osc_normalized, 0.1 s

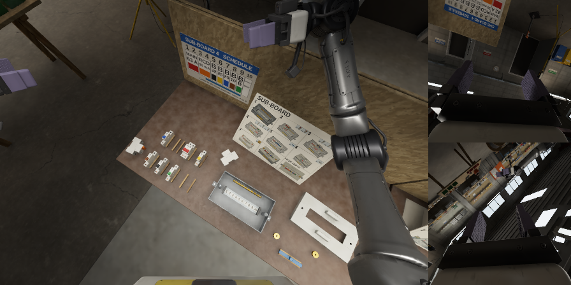R 584 -85 619, -13 98 -15, -87 -4 48, 60. L 526 487 566, 74 -50 -46, 49 86 -16, 94. Base. Head 0 69. Camera 216 0 891, 36 0 -93, 0 -100 0

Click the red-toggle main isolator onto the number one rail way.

[0.007, -0.006, -0.030, 0.073, 0.082, -0.018, -0.28, 0.012, 0.002, -0.109, -0.077, -0.038, 0.066, -1.00, 0.000, 0.000, 0.000, 0.000, 0.000]
